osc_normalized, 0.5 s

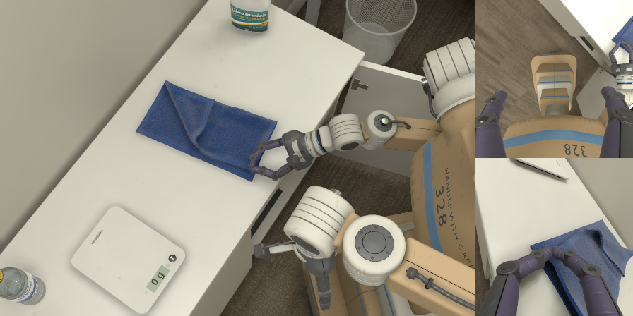R 393 -311 766, 87 -4 -50, 24 -84 49, 0, tips 0 -9 145, 0 3 146. L 361 -8 1111, -7 0 -100, 0 -100 0, 126, tips 0 75 146, 0 -74 147. Camera 490 146 1996, -5 -37 -93, -98 20 -3

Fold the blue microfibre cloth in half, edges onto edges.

[0.002, 0.020, -0.016, 0.000, 0.000, 0.000, 1.00, 0.000, 0.000, 0.000, 0.000, 0.000, 0.000, 0.000, 0.000, 0.000, 0.000, 0.000, 0.000, -1.00, 0.000, 0.000, 0.000, 0.000, 0.000, 0.000]
